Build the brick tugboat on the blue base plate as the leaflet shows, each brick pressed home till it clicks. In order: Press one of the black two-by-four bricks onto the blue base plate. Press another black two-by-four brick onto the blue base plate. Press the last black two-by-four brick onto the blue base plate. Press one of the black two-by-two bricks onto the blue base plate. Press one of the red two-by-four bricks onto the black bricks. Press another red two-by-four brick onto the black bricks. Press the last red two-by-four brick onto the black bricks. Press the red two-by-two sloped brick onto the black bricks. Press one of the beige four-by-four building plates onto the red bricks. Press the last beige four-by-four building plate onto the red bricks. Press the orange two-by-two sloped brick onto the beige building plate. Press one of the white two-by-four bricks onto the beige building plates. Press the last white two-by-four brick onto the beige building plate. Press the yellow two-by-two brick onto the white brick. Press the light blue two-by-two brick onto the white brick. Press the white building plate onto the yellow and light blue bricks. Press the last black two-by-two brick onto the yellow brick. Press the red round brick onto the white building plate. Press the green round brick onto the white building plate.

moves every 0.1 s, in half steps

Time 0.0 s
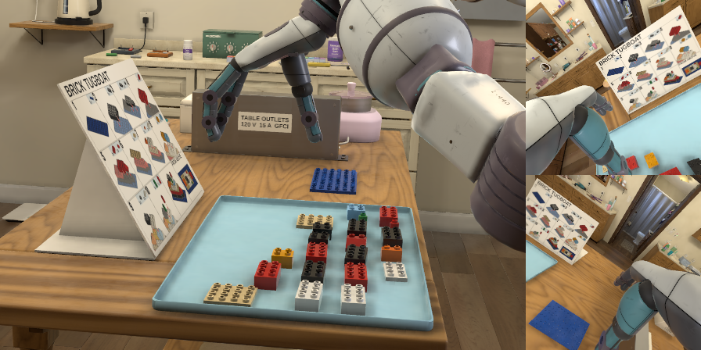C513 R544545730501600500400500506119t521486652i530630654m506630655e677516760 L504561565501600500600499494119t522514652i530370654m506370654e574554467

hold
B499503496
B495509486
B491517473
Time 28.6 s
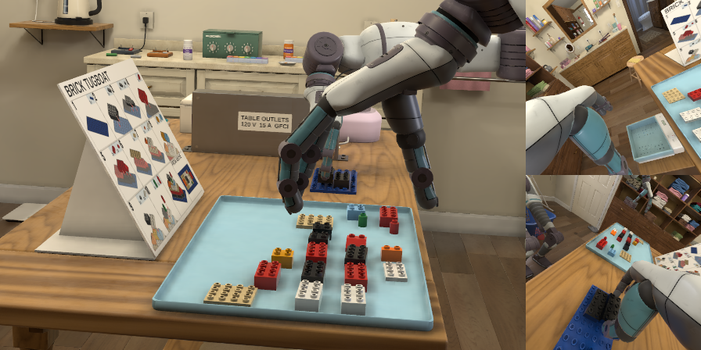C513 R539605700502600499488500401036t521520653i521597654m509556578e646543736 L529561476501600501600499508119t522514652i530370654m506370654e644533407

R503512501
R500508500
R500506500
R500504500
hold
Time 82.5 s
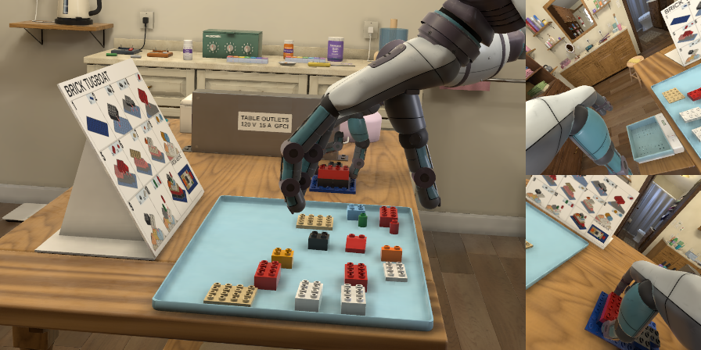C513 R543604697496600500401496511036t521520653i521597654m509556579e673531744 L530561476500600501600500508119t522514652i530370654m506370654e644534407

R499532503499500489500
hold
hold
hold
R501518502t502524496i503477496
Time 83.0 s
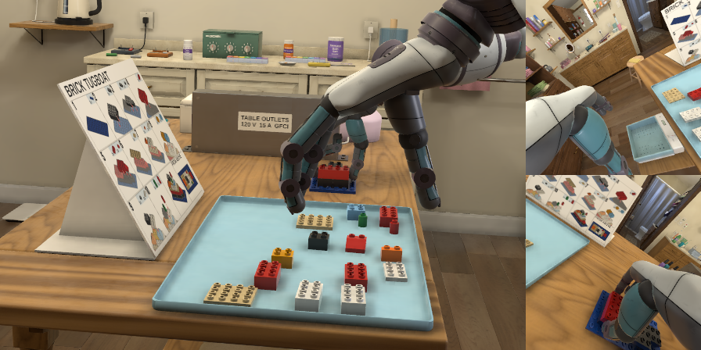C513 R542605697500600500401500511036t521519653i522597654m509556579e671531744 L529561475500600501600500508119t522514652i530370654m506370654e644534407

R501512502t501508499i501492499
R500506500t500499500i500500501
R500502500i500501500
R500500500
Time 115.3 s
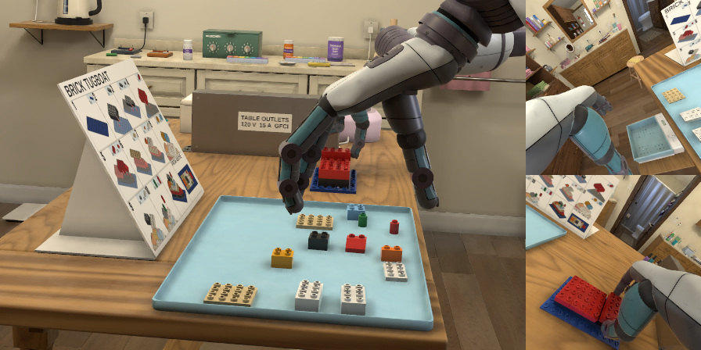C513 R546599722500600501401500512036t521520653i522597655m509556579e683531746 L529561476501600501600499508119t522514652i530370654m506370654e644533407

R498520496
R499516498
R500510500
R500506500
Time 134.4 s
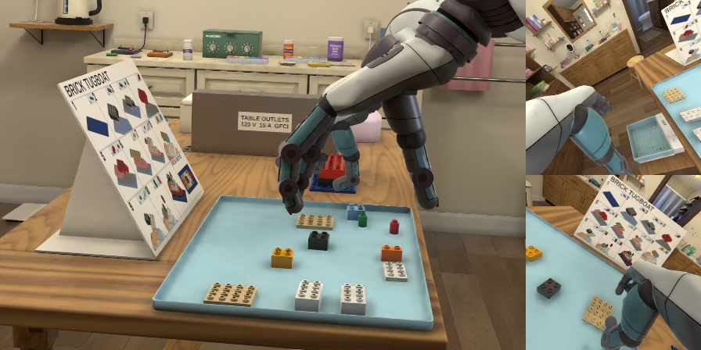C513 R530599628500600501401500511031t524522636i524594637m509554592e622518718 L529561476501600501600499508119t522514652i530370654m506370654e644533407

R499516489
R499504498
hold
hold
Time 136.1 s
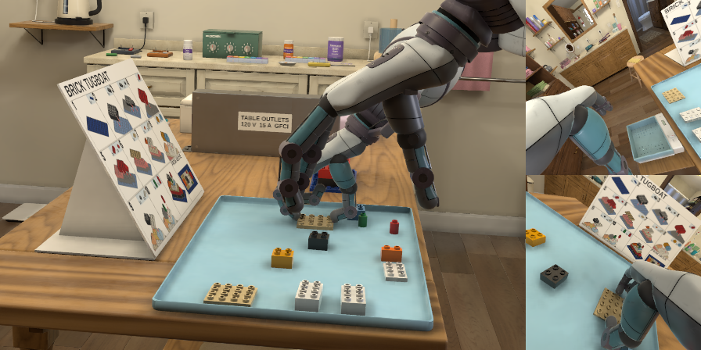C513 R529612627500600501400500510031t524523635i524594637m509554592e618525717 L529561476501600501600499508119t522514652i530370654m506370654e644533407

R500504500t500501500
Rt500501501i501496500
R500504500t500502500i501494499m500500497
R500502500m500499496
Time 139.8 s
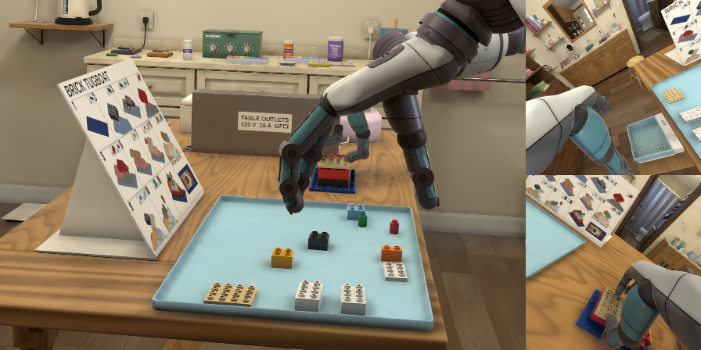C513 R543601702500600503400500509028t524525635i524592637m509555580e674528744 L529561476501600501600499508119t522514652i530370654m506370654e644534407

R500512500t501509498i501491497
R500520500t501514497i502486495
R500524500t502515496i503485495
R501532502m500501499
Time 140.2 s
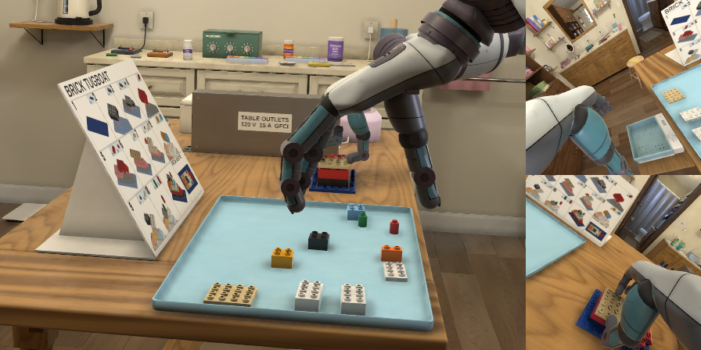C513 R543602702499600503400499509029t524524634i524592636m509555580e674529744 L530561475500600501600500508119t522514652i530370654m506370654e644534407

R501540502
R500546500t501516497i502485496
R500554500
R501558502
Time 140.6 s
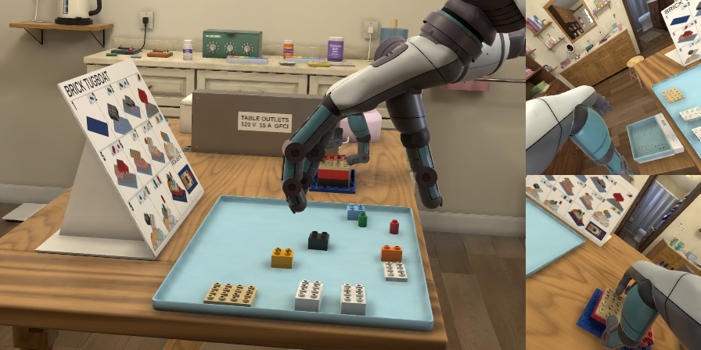C513 R543603702498600503400498509030t523524633i524593635m509556579e674530744 L530561475500600501600500508119t522514652i530370654m506370654e644534407

R501556502
R501554502500498496500
hold
hold
R500538500t501511499i501488498
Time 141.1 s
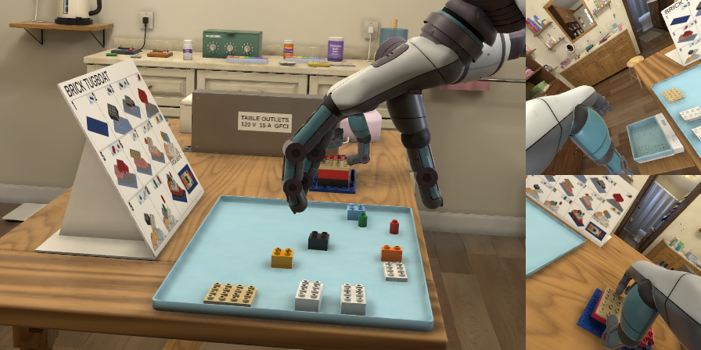C513 R543603702498600502400497509030t523524633i524593634m509556579e674530744 L530561475500600501600500508119t522514652i530370654m506370654e644534407

R500524500t500504500i500496500e495496498
R500512500t500500501i500500501
R500502500t499499501i499501502
R500500500t498499502i500501503
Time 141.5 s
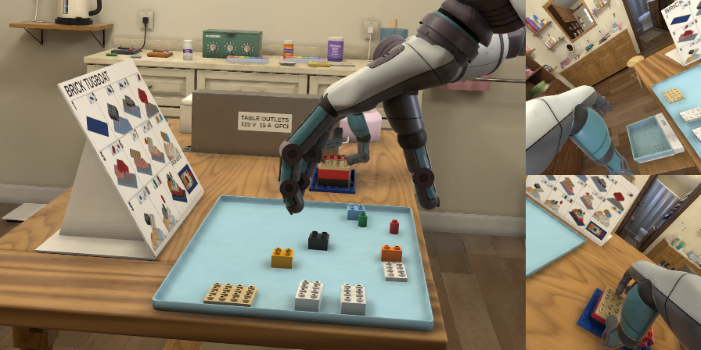C513 R543603702499600502400499509030t524524634i524593635m509556579e674529744 L529561476501600501600499508119t522514652i530370654m506370654e644534407

R499498498t499498503i499502504
R499486498t499497506i499503506
R498474496t498498504i498504506
R494462478t498499503i499503504m500499503
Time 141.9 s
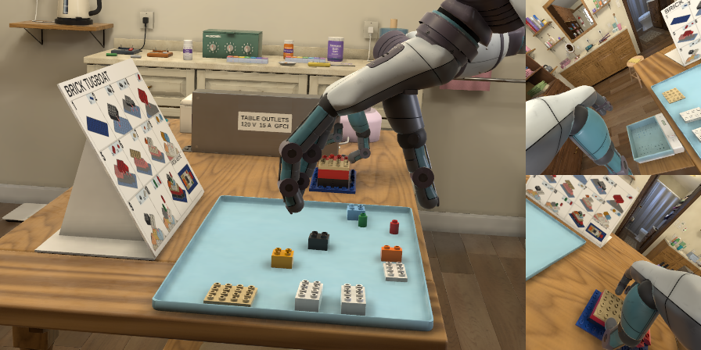C513 R543599701500600503400499508035t522521639i523596641m509556579e674529744 L529561476501600501600499508119t522514652i530370654m506370654e644533407

R487460453t500499502m500500507e472476491
R477468424m500500507e448470485
R472480403t501499501m500500507e430472478
R470488395500502500500t501499500i500499500m500499506e424474474
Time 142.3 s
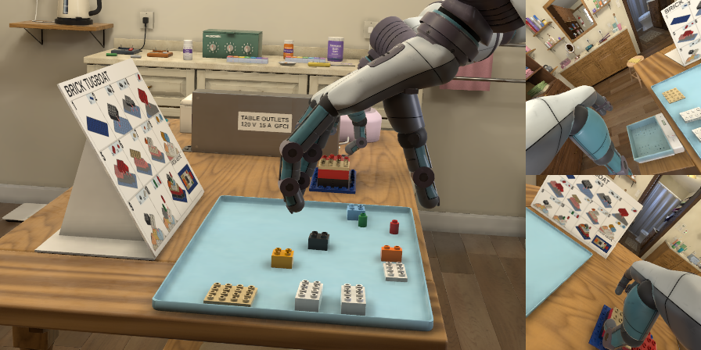C513 R539592686500600503400499508036t522520641i523598643m509555587e664523741 L529561476501600501600499508119t522514652i530370654m506370654e644534407

R470492395t501499500m500499506e419478470
R470492395e417476464
R472496394e414478459
R471498392499502498500e416484458
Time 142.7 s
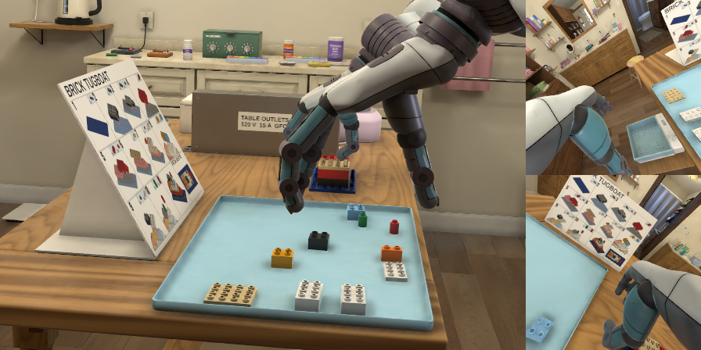C513 R532591663500600503400500510036t523519641i523597643m509554592e646518734 L529561476501600500600499508119t522514652i530370654m506370654e644533407

R469498393e415482452
R470502395498500501500e417484446
R469500393e420482443
R472502394e420488438
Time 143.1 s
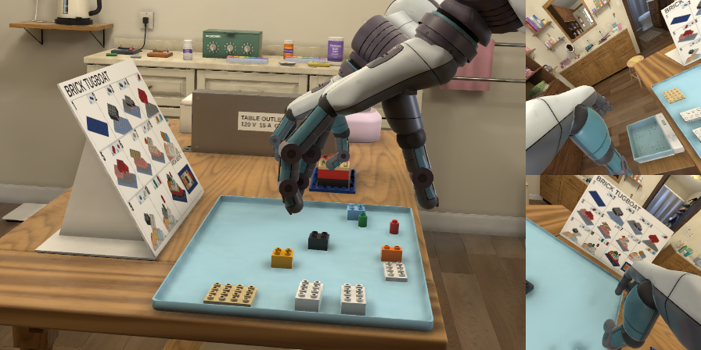C513 R525591640500600502401500510036t523519641i523597643m509554592e628514722 L529561476501600500600499508119t522514652i530370654m506370654e644534407

R470500395500502500500e420492434
R470502395e422494429
R469502393e425496425
R470504395e431496424
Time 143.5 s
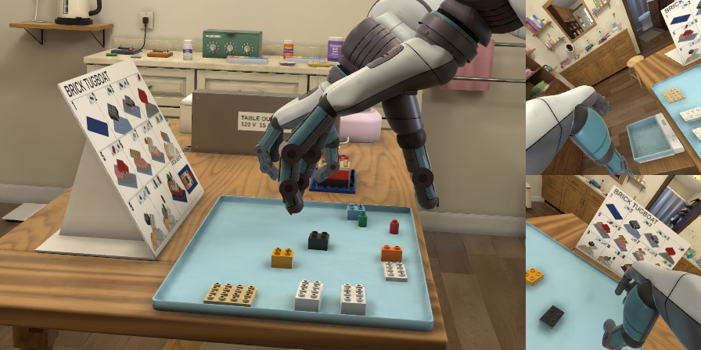C513 R519591617501600502401500511036t523519641i523597643m509554592e610513706 L529561476501600500600499508119t522514652i530370654m506370654e644534407

R470502395498500501500e435494418
R471504392e436498417 Le501498502
R471504392499502503500e438506412 L500500500
R470504395e445506411 Le502498499
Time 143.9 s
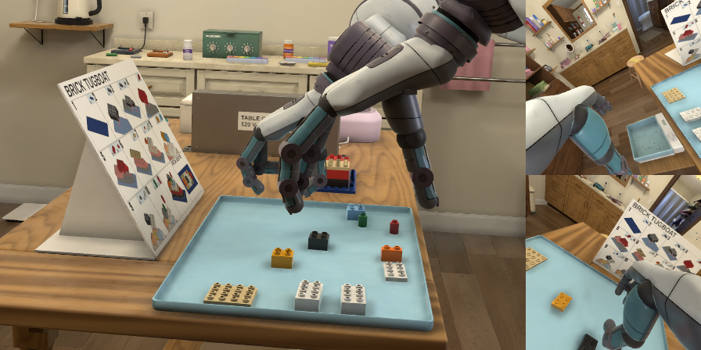C513 R512591593500600501401500512036t523519641i523597643m509554592e596512688 L529561476501600500600499508119t522514652i530370654m506370654e644533407

R473510396e448512409
R470508395e453510405
R467506394498500501500e457506401
R470510395498502501500e461512399
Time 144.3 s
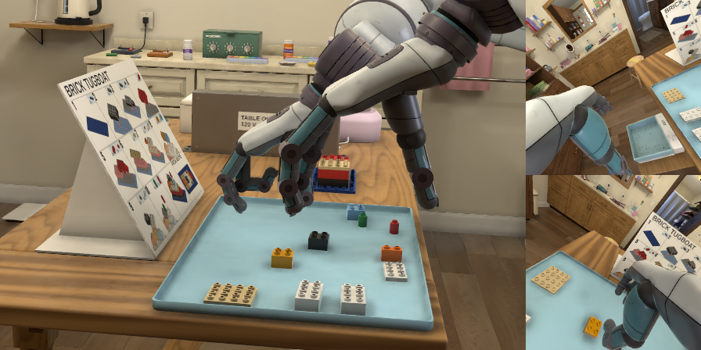C513 R505594570501600501401501513036t523519641i523597643m509554592e586514667 L529561476501600501600499508119t522514652i530370654m506370654e644534408

R472510394e465518399
R473516396e470522399
R470516399e473542406
R472516409e475570419
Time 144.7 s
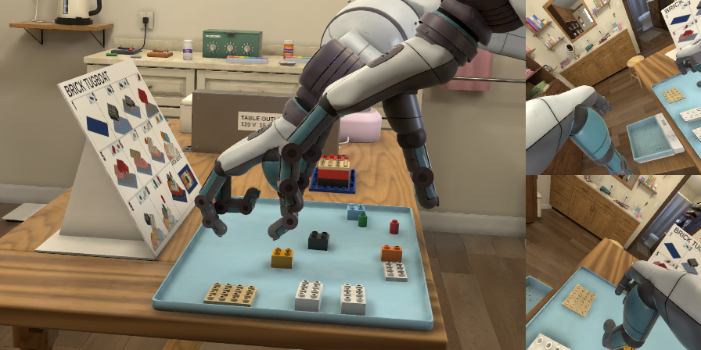C513 R499596547501600500401501513036t523519641i523597643m509554592e579520645 L529561476501600501600499508119t522514652i530370654m506370654e644534407

R479520424e481584436
R484520448499502503500e488574457
R490522469e494558474
R495514489e498534490
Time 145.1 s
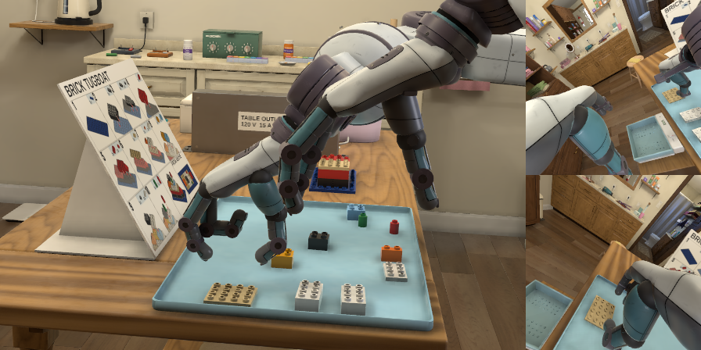C513 R495600534501600500401501514036t523519641i523597643m509554593e576535633 L529561476501600501600499508119t522514652i530370654m506370654e644534408

hold
hold
R500500500
R499502498t501502497i501499497
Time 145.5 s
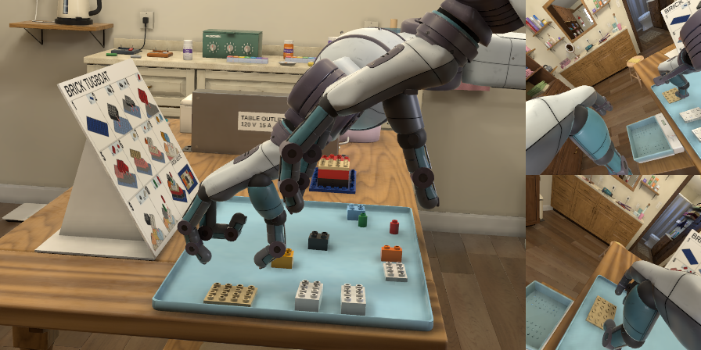C513 R495601534500600500401500514036t523519641i523597643m509554593e576537633 L529561476501600501600499508119t522514652i530370654m506370654e644533407

R499512498t500503497i500499499e500526504
R500524500t500505499i500496499m500500499e499546503
R501536502t500500499i500499498m500500501e499542498
R500536500500498500500t500501500i500498499m499500500
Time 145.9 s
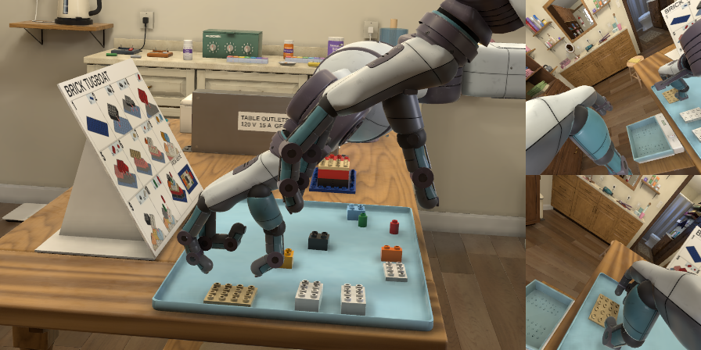C513 R495605534500600500401500514031t523523639i523594641m509554592e576544633 L529561476501600501600499508119t522514652i530370654m506370654e644533407

R502534499t501505499i501495499m500500497
R502528499t500499498i500500498m500500501
R500520500t501500500i500500499m500500501
R500514500t500503499i500498499m500500498e500520500
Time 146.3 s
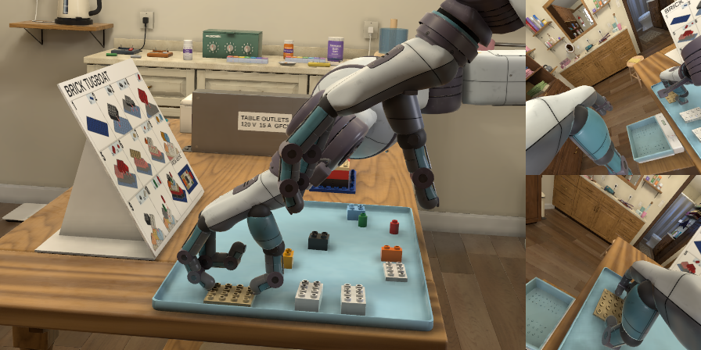C513 R495611533500600500401500513029t523523637i524592638m508554593e576547633 L529561476501600501600499508119t522514652i530370654m506370654e644533407

R500510500t501507498i501495498e500520500
Rt500498498i500503499m500500501
Rt500498498
Rt500497498i500504500
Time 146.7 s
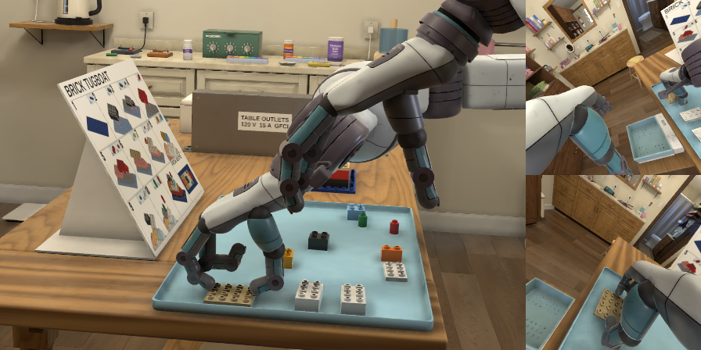C513 R495612533499600500401499513029t524523636i524592636m508554592e576550633 L529561476500600501600499508119t522514652i530370654m506370654e644534407

R500502500t500499499i499504501
R500492500
R500476500i500500501
R501462502i500499500
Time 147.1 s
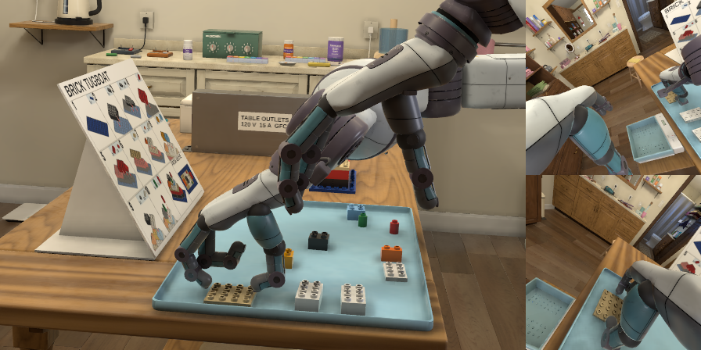C513 R495610533500600500401500513032t524523635i524595637m508554593e576549633 L529561476501600501600499508119t522514652i530370654m506370654e644534407

R500454500
R500458500
R500470500i500499500
R500486500
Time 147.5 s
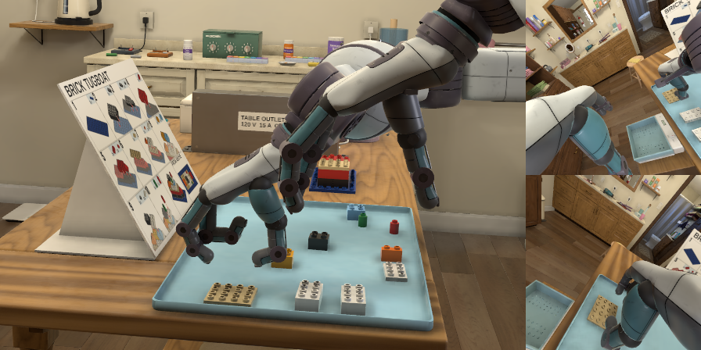C513 R495601534500600500401500513031t524523635i524594637m508554593e576545634 L529561476501600501600499508119t522514652i530370654m506370654e644534407

Re499488498
hold
hold
R500512500
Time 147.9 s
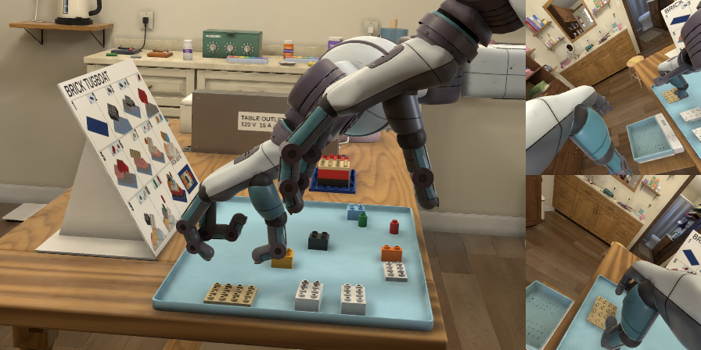C513 R495601533500600500401500513031t524523635i524593637m508554593e575544634 L529561476501600501600499508119t522514652i530370654m506370654e644534407

R500526500502500499500
R498536501
R498538501501502502500
R501534502
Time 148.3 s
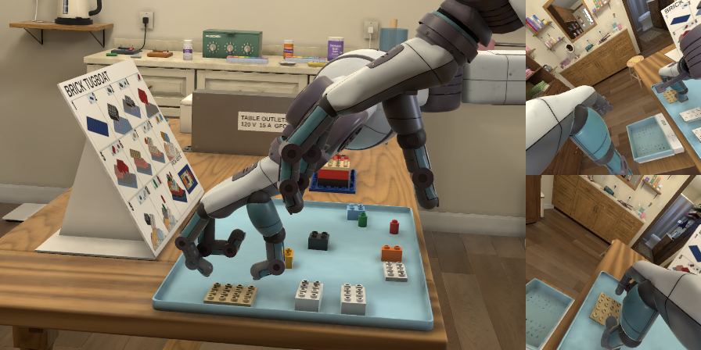C513 R495607534500600501401500514031t524523635i524593637m508554593e576547633 L529561476501600501600499508119t522514652i530370654m506370654e644534407

R502526499500500500500
R500518500
R500514500
hold
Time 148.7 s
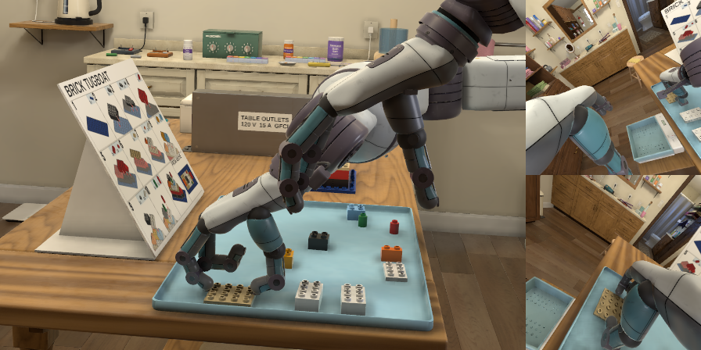C513 R495612534500600501401500514031t524523635i524593637m508554593e576550633 L529561476501600501600499508119t522514652i530370654m506370654e644534407

hold
R500502500
hold
Ri500501500
hold
Rt500504498i500497498
R500502500t501505498i501495498
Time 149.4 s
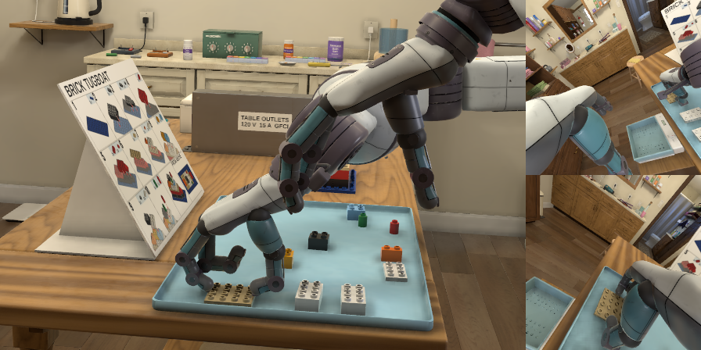C513 R495612534500600501401500514029t524524634i524592636m508554593e576550633 L529561476501600501600499508119t522514652i530370654m506370654e644534407

R500504500
Rt500501500i500499500
R500504500t500503500i500497499m500500497
Rt500505500i501494499m500499496
R500496500m500500496
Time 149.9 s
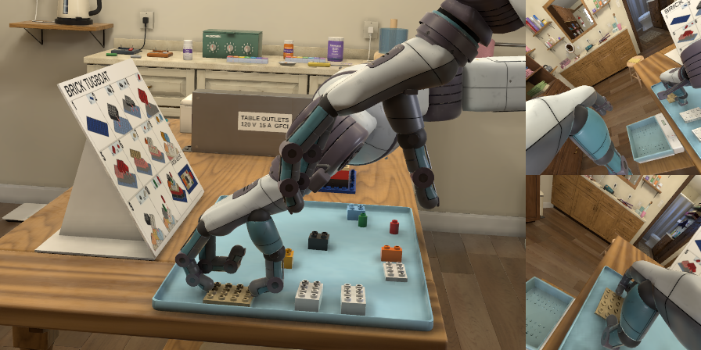C513 R495612534500600501401500514028t524525634i524592636m508554590e576551633 L529561476501600501600499508119t522514652i530370654m506370654e644534407

R500486500t500506498i501493498m500500496e500484500
R501468506m500500496
R505450515m500500496
R510450540
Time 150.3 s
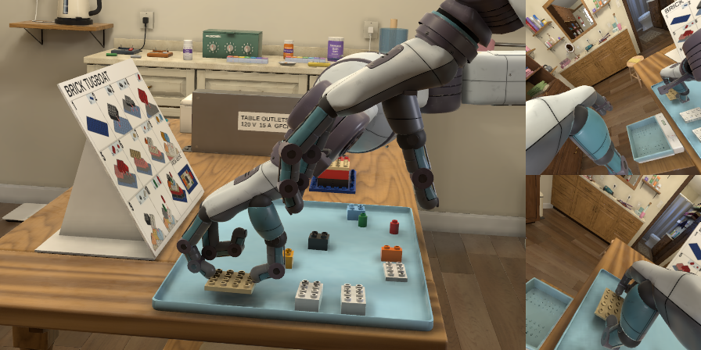C513 R496606535500600501401500514028t524524634i524592636m508554585e576547635 L529561476501600501600499508119t522514652i530370654m506370654e644533407

R518458571m500500496e507474576
R524470597e513478598
R527478604m500500496e520486608
R527482604e526490605
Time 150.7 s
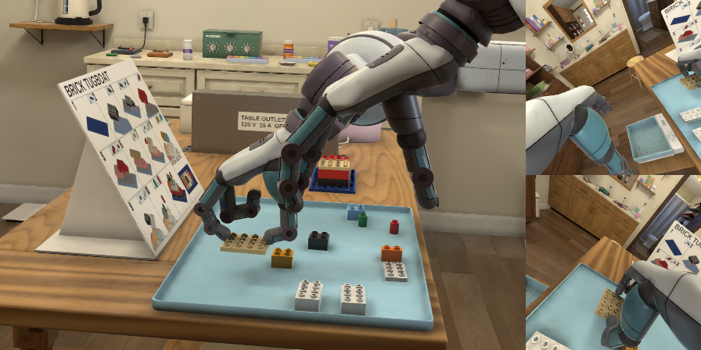C513 R501599554499600501401499514028t524524634i524592636m508554581e579542654 L529561476500600501600499508119t522514652i530370654m506370654e644533407

R527486604m500501498e531492603
R526486607501498497500e535492601
R528490606e540496598
R528492606e543496595
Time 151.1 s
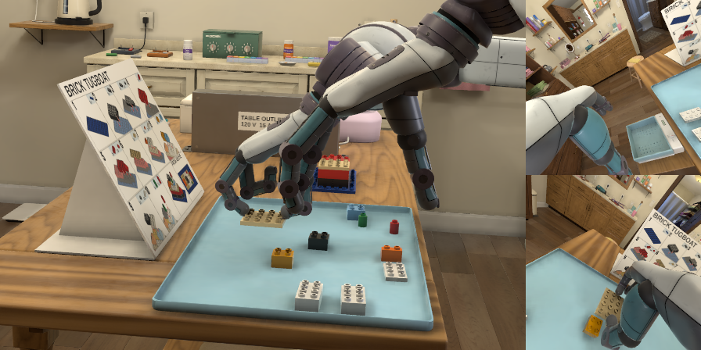C513 R507596576499600501401499513029t524524634i524592636m508555579e586541677 L529561476501600501600499508119t522514652i530370654m506370654e644533407

R526490607e549494594
R528494606e555498593
R526488605500500500500e556494586
R528494606e563498587
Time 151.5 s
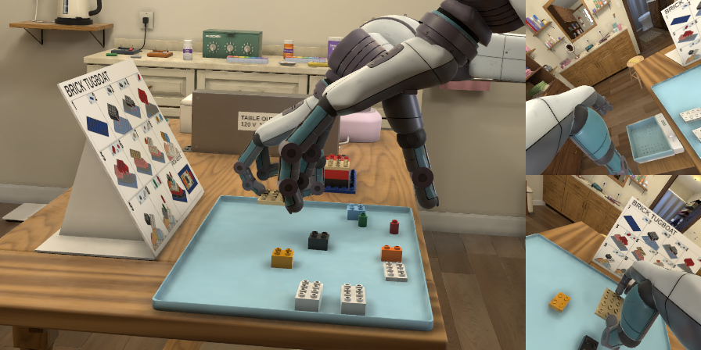C513 R513594599499600501401499513029t524524634i524592636m508555579e598540697 L529561476500600501600499508119t522514652i530370654m506370654e644533407

R528496606e565500582
R526492605e567498577
R528498606e570502573
R527494604e575498570
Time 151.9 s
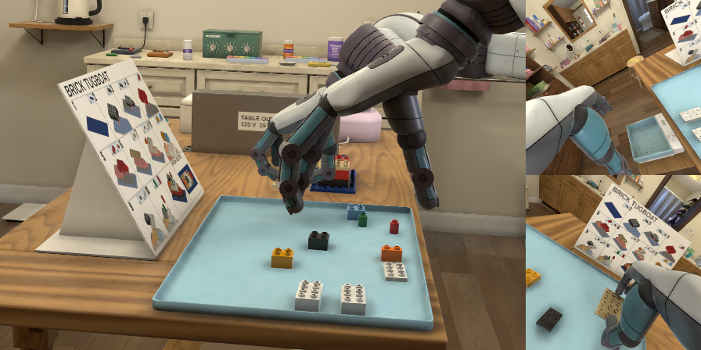C513 R519593623499600501401499513029t524524634i524592636m508555579e613540714 L529561476500600501600499508119t522514652i530370654m506370654e644534407

R527496604e578500567
R528496606e580500562
R528498606e583502558
R526498605e583500554
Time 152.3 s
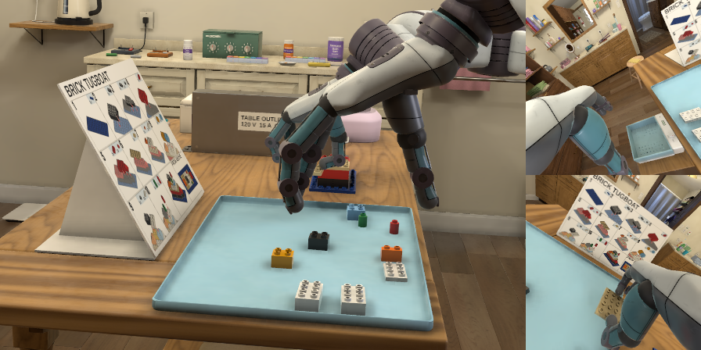C513 R525592646499600501401499513029t524524634i524592636m508555579e631540728 L529561476500600501600499508119t522514652i530370654m506370654e644533407

R527500604499498498500e582502547
R527500604e582502543
R527498604500500500500e582502538
R527500604e580502533
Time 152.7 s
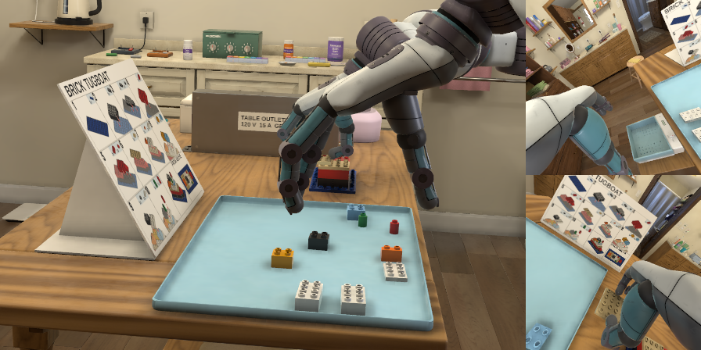C513 R531592669500600500401500512029t524524634i524592636m508555579e649541738 L529561476501600501600499508119t522514652i530370654m506370654e644534407

R528500606e583502531
R528504606e576502524
R527504604e577504523
R527504604e570502518
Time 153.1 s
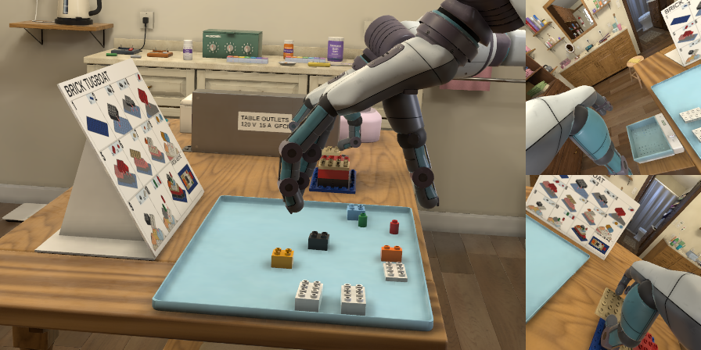C513 R537592692500600500401499512029t524524634i524592636m508555579e666541743 L529561476500600501600500508119t522514652i530370654m506370654e644533407

R527510604e567504515
R524508597e558500510
R522512585
R517514565
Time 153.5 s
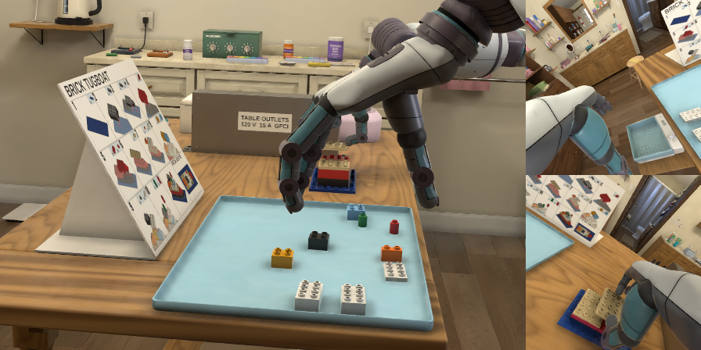C513 R543595713500600500401500512029t524524634i524592636m508555579e679542746 L529561476500600501600500508119t522514652i530370654m506370654e644533407

R512518543
R504514522
R502506508
hold
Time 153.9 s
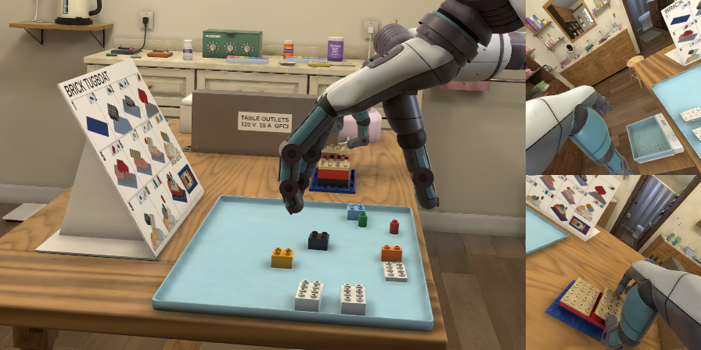C513 R545597719500600500401500512029t524524634i524592636m508555579e682543746 L529561476501600501600499508119t522514652i530370654m506370654e644533407

hold
R500500500
R499504498503498501500
R499510494510494502500
R501514493512494501500
